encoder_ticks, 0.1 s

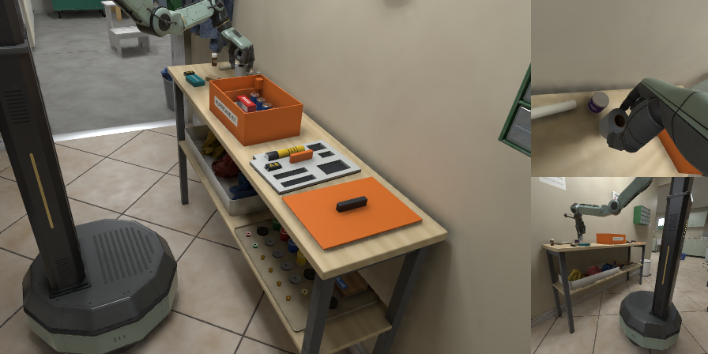R joints -32 41 54 -37 -89 80, 718 259 882, 1 0 -100, 65 -76 0, 31, tips 19 21 149, 19 89 150, 8 53 77, -13 50 69. Torso joints 683. Base. Camera -27 -1326 1471, 41 72 -55, 89 -46 6
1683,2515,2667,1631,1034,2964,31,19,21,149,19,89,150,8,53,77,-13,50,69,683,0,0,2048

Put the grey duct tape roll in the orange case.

1695,2485,2795,1630,960,2895,16,21,39,146,21,72,147,8,53,76,-13,50,68,683,0,0,2048
